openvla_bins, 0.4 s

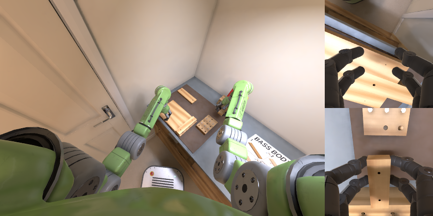R 448 28 811, 0 55 84, -66 -63 41, 28, tips 18 -22 145, 18 22 146, -18 22 146, -18 -22 146. L 1 58 813, 0 55 83, -89 -38 25, 48, tips 19 32 147, 18 -31 147, -18 -32 147, -18 31 147. Base. Camera 801, 0 -55 -84

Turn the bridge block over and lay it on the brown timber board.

127 128 127 128 128 128 27 128 128 128 128 128 128 128 128 128 128 128 128 127 128 127 128 128 128 97 128 128 128 128 128 128 128 128 128 128 128 128 88 92 148
